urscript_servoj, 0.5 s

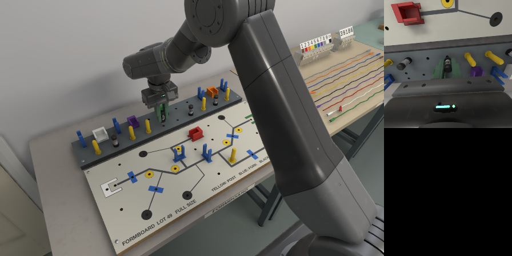R joints -10 54 64 0 61 10, 677 37 46, 0 0 -100, 0 100 0, 16. Torso joints 434. Base. Camera 100 306 591, 60 -41 -69, -55 -83 2
servoj([-0.1668, 0.9474, 1.1237, -0.0007, 1.0672, 0.1714])
rq_move(217)
set_torso([0.434])
set_base([0.000, 0.000, 0.0000])

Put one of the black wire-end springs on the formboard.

servoj([-0.3267, 0.8221, 1.2751, -0.0010, 1.0435, 0.3311])
rq_move(255)
set_base([0.000, 0.000, 0.0001])
